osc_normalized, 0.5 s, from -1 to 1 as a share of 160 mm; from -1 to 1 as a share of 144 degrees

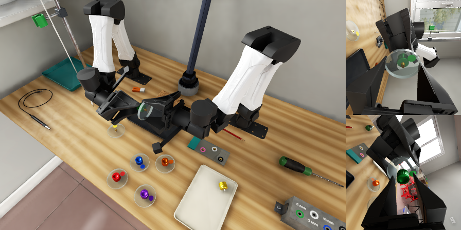R 339 1 188, 7 100 -2, 32 -1 95, 40. L 343 29 189, -3 -100 -1, -23 0 97, 69. Camera 618 311 634, -53 -35 -77, -54 84 -1

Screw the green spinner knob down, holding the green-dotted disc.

[-0.001, -0.012, 0.006, -0.006, -0.376, 0.017, -0.06, -0.001, -0.009, -0.040, 0.004, 0.379, 0.003, -0.56]
